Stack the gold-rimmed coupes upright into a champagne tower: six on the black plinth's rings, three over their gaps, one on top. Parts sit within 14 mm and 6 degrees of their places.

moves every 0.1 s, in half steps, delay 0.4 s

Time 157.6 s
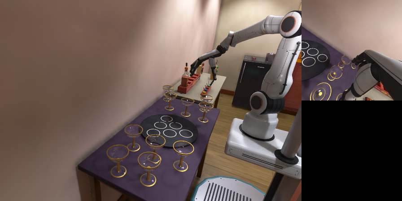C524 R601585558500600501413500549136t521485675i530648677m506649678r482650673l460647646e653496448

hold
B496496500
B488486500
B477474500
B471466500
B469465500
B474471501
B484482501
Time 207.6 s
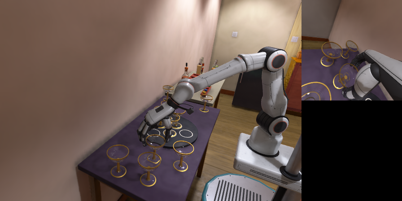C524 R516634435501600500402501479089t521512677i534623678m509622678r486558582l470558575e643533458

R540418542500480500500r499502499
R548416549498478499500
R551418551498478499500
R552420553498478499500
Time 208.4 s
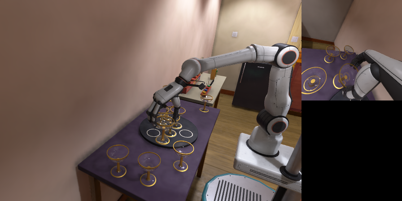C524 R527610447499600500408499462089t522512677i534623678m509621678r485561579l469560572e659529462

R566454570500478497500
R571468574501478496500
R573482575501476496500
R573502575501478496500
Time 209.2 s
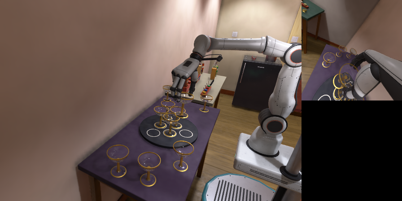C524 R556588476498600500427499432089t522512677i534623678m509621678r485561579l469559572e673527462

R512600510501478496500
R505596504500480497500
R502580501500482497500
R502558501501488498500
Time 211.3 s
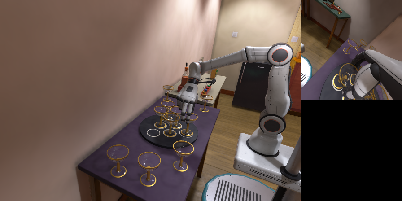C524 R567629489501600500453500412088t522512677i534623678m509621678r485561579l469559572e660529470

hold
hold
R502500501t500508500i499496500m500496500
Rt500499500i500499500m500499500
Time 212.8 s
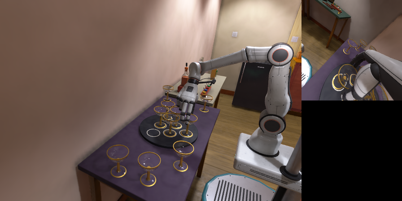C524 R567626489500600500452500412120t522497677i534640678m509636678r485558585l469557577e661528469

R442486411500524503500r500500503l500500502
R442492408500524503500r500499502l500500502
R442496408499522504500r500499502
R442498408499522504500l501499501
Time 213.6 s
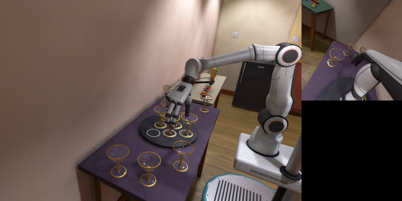C524 R545618455502600501429502430124t522494677i534639678m509639678r486557594l469556584e662528464

R443502409499522504500
R442506411497522503500
R440508410499522504500
R442512411499522504500
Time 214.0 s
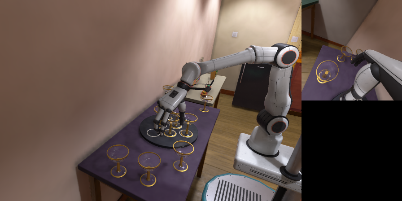C524 R531617436502600501418502443124t522494677i534639678m509639678r486557594l470555584e655529461

R445516411499522504500
R452520424499520504500
R461522441499516504500
R473518458499512504500
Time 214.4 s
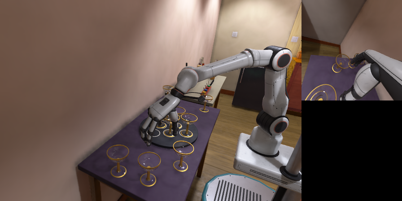C524 R520619419502600501410502456124t522494677i534639678m509639678r486557594l470555584e647531457

R484514473
R495506488500502503500
R498500499499502502500
R502498501
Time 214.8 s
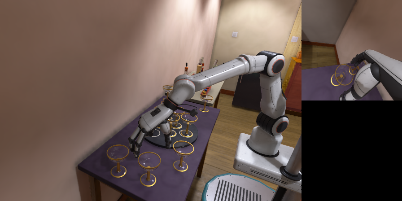C524 R510623403502600500405502469124t522494677i534639678m509639678r486557594l470555584e637536450

hold
hold
hold
R502516501t500505500i500495500m500495500
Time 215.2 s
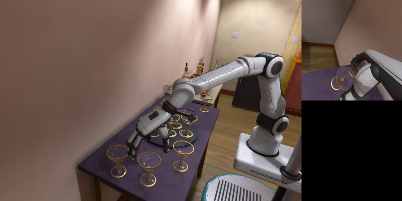C524 R508625401501600500404501471124t522494677i534639678m509639678r486557594l470555584e634538448

R503534500t500511500i500490500m500489500
R503544500t500511500i500489500m500489500
R504536501t499511500i500490500m500488500
R503522503t500503500i500499500m500498500
R502510501t500516500i499493500m500492499r500501497l501501498
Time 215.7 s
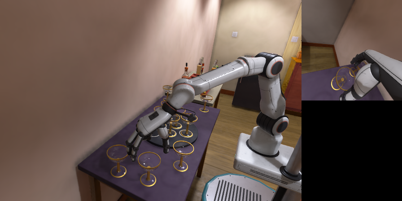C524 R508626401500600500404500471122t522495677i534638678m509638678r486557594l470555584e634538448

Rt501531498i499485500m500486498r500500496l501501496
Rt502542494i499479499m500480496r500500496
R503498500t502538495m500481497r500500496l501501496
Rt502535495i498480499m499480497r500500496l501501497
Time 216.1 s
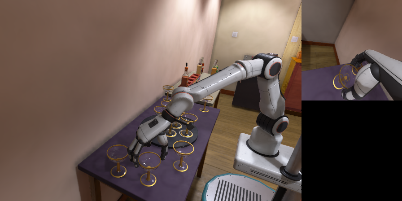C524 R508634401501600500404500471096t521508677i534626678m509625678r486557594l470555584e632539447

Rt502529496i498484499m499484498r500501496l501501497
Rt502522498i499487500m500488499r500501496l500501497
Rt501517499i499490500m500491499r500501496l500501497
Rt501512500i500494500m500494500r500501496l500501497
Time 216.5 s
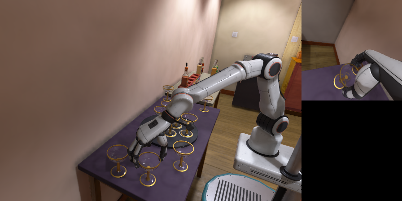C524 R508635401501600500404500471088t521513677i534624678m509623677r486557589l470557579e632539447

Rt500509500i499495500m500495500r500501496l500501497
Rt500507500i500496500m500496500l500501497
R503496503t500510500r499502498
R503488505t501515499i499493500m500493499
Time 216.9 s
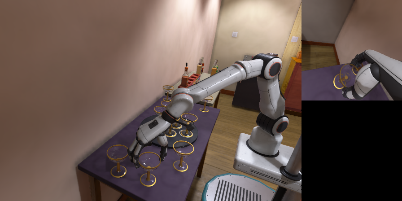C524 R508635401501600500404500471089t522512677i534623678m509622678r486558584l470558575e632539447

R501480511t501516499r499502499
R502470528500506500500t501516499i499492500m500492499
R505466546500512500500r500501499
R508466567500522500500
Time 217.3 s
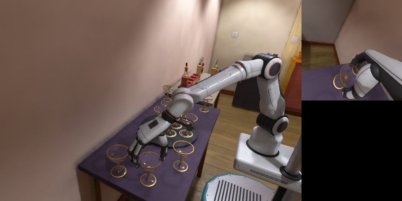C524 R509635401501600500404500471091t521511677i534623678m509622678r486559581l469559572e632539447

R509472582500530500500
R508478589502534501500
R509480592503536500500
R507484593503536500500
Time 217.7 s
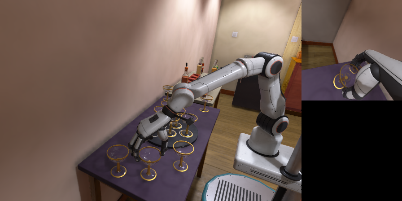C524 R509630406500600500403500475090t522512677i534623678m509622678r486561580l469560572e635537449

R509486592501536498500
R507488593501536498500
R509488592503536500500
R509488592503536500500
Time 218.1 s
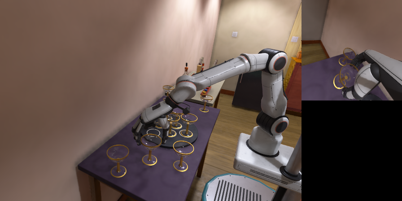C524 R510625425500600499400500500090t522512677i534623678m509622678r486561580l469560572e641534454

R510488593503536500500
R507490593504534498500
R507490593504536498500
R507492593503536500500
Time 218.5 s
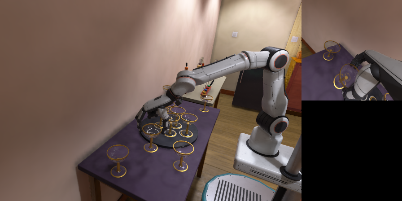C524 R512622447500600498405500530090t522512677i534623678m509622678r486561580l469560572e645532458

R509496592503536500500
R509504582501532498500
R507512569501526498500
R505512552503520500500
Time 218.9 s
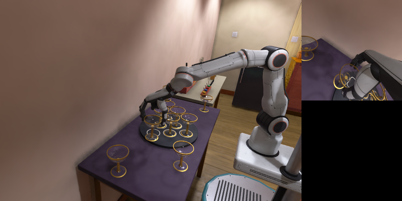C524 R514621467500600499416501554090t522512677i534623678m509622678r486561580l469560572e645532460

R504506535503514500500
R503502518503508500500
Rt499516499
hold
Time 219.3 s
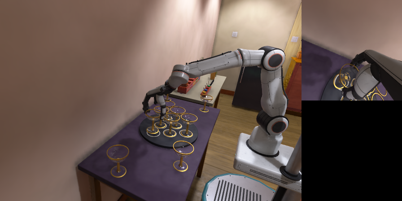C524 R515622483500600498430501571090t522512677i534623678m509622678r486561580l469560572e642533462

hold
hold
hold
hold
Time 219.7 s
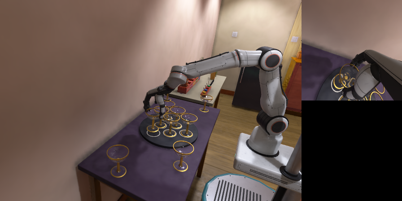C524 R515623487500600499433501575090t522512677i534623678m509622678r486561580l469560572e641533462

R504508498
R505520497
R505526497t501516499
R503522500
R504516501
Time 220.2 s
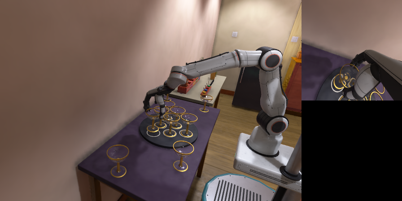C524 R515624487500600500433500574090t521512677i534623678m509622678r486561580l469560572e641534462

R503510503
R502504501
hold
R503500500
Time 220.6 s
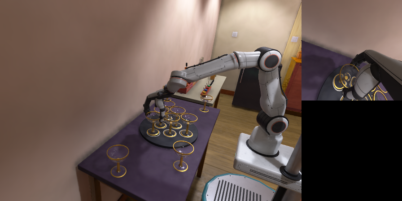C524 R516629486501600500433501574090t521512676i534623678m509622678r486561580l469560572e640534462

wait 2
Rt501512500i499494500m500494500
R503502500t500504500i500498500m500498500
Rt500499500i500501500m500501500
Rt500499500i500501500m500501500
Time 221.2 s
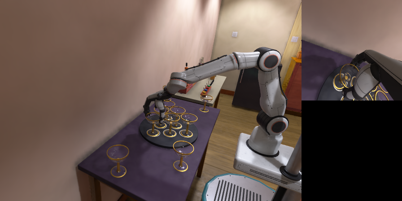C524 R515631486500600500433500574091t521511676i534624678m509623678r486561580l469560572e640534462

R503500500t500498500i500502500m500502500
R503496500t500498500i500502500m500502500
R503488500t500493500i500506500m500506500r500499502l500499502
R500478497t501489500i500510500m500510500r500498506
R493464486500498500500t501486500i500513500m500513500r500498505l501497507
R485456469500494500500i500508500r500498509l501498504
R470462443500486500500l501498508
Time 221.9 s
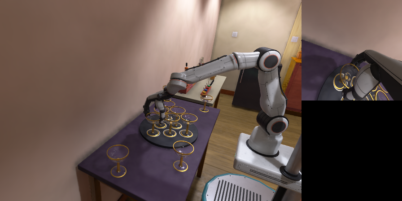C524 R516631486501600500433500574096t520509676i534626678m509625678r486561580l469559572e640534462

R457472418500480500500r500499507
R450484407500478500500r500500503l501499506
R450490405499476502500r500500503
R450496407499478502500
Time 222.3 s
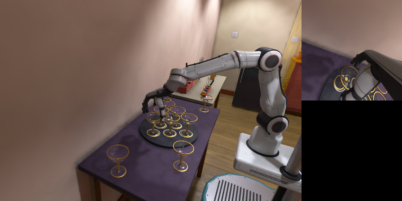C524 R513623481500600500431500572123t521494676i534639678m509639678r486558588l469557578e639534461

R449498406499478502500
R449500406499476502500
R448498403497476503500
R450498405497478503500
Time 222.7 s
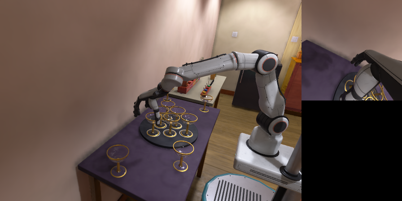C524 R503621464501600501421500561124t521494676i534639678m509639678r486557593l470555584e633537457

R449500406497478503500
R447504405497478503500
R449506409499478502500
R457512418499480502500
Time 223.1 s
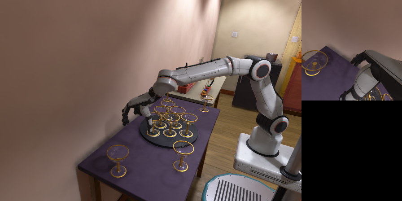C524 R491621443501600501412501547124t521494676i534639678m509639678r486557594l470555585e624544451

R465514436497484503500
R475512455497488503500
R485508474497492503500
R493504489
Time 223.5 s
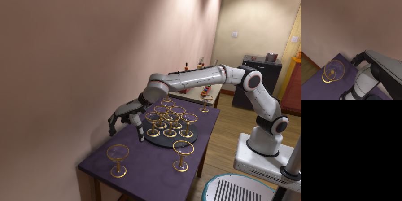C524 R479622421501600501405501530124t521494676i534639678m509639678r486557594l470555585e610558442

R500498497
hold
hold
R502516501t500504500i500497500m500497500
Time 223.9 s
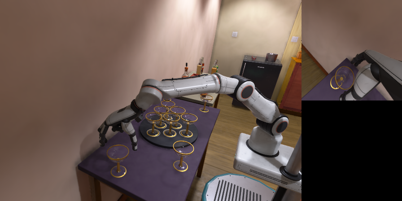C524 R474625412501600501403501523124t521494676i534639678m509639678r486557594l470555585e606563440

R502532501t500509500i500492500m500492500
R502542501t500513500i500488500m500488500
R502534501t500513500i500488500m500488500
R504522501t500502500i500499500m500499500
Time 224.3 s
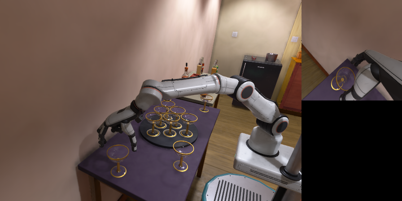C524 R474625411500600500403500522124t521494676i534639678m509639678r486557594l470555585e606563440

R504508501t500511500i500495500m500495499r500500498l500500498
R503500500t500502500i500498500m500498500r500499500l500501500
Rt500503500i500496500m500495500l501500500
Rt500505500i500497500
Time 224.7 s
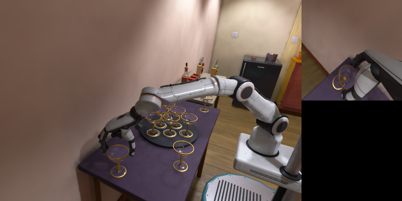C524 R473634411500600500403500523097t522508677i534626678m509626678r486557594l470555585e606564440

Rt501518499i499491500m500492499r500501497l500500497
Rt502530497i499486500m500487498r500500496l501500496
Rt502527498r500500496
Rt501522498i499487500m500489499r500500496l501501496
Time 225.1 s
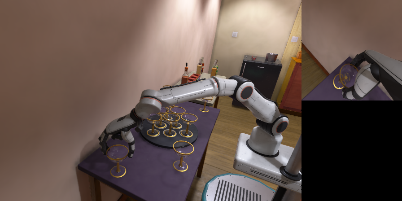C524 R473634411500600500403500522092t521511677i534625678m509624678r486556594l470555585e606564440

Rt500515499i499490500m500492500r500500496
Rt500511500i499493500m500494500r500500496l501501497
Rt500508500i500494500m500496500r500501496l500501497
R503496503r500501496l500501497
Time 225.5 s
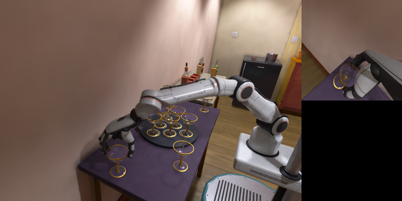C524 R473635411500600500403500523088t522514677i534624678m509623677r486557589l471556580e606564440

R505488504t501514499i499492500m500493499l500501497
R505476507t501517499i499491500r499501497l500501497
R513458516
R522442529m500493499r499502498l500501498
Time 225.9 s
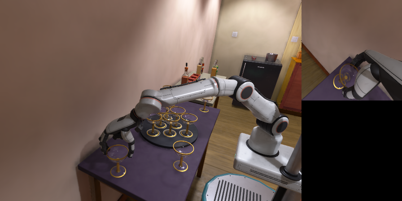C524 R473634411500600500403500523090t521512677i534624678m509623678r486557585l470557576e606564440

R533428547l500501499
R540424561
R545424570r500502499
R550428571
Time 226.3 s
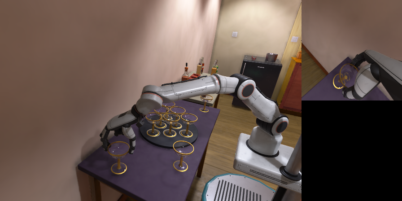C524 R475629414500600500403500523089t521513677i534623678m508622678r486558581l469558573e607562441

R550432574
R550434574
R551440575
R553444580
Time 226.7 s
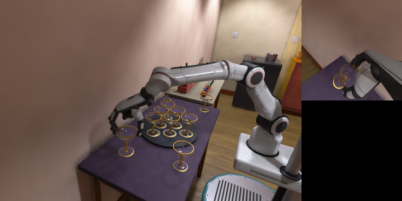C524 R485612429499600500403499523089t521513677i534623678m508622677r486560580l469559572e620547449

R556448585
R556454585
R558464586
R559472588
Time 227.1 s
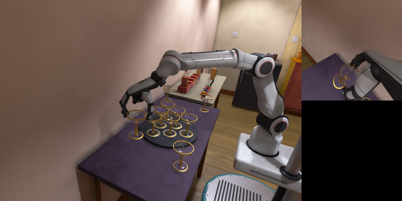C524 R494601443499600500403499522089t521513677i534623678m508622677r486561580l469559572e629540454

R561480589
R560486590
R561494592
R560498590
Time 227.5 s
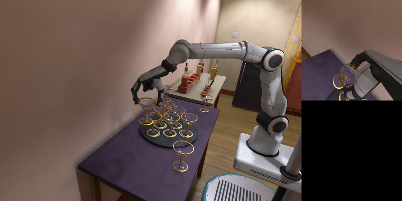C524 R506592461499600500403499522089t521513677i534623678m508622677r486561580l469559572e642533460

R555502581
R547506569
R535510551
R522510532
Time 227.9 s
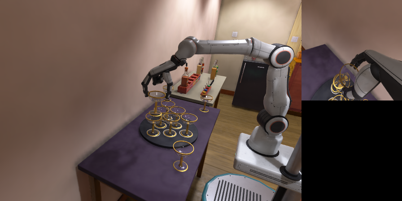C524 R519591481499600500403499522089t521513677i534623678m508622677r486561580l469559572e654530464

R511506515
hold
R503498500
hold
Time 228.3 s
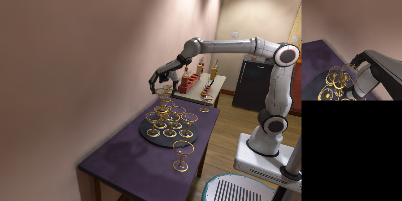C524 R528593494500600500403500522089t521513677i534623678m508622677r486561580l469559572e662528465

hold
hold
hold
R504508501
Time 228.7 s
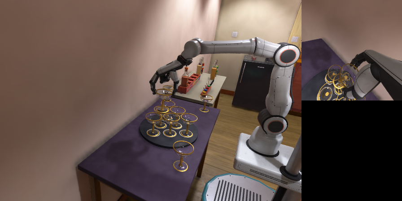C524 R528593495500600500403500523089t521513677i534623678m508622677r486561580l469559572e662528465

R506520502
R506526502
R504522501
R503516503t502517499r499501499
R502510501
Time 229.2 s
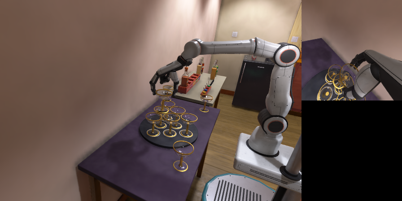C524 R529596495500600500403500523089t521513677i534623678m508622677r486561580l469559572e662528465

R502504501
R503502500
hold
hold
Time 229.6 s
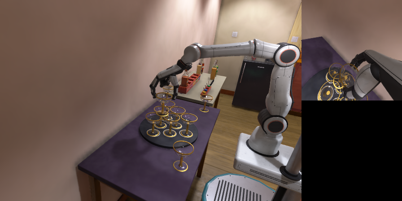C524 R529600495500600500403500523089t522513677i534623678m508622677r485561580l469559572e662528465

hold
R503500500t500508500i499495500m500496500
Rt500499500i500499500m500499500
Ri500501500m500501500
Rt500499500i500502500m500502500
R502498501t500499500i500503500m500503500
R502496501t500498500i500503500m500503500
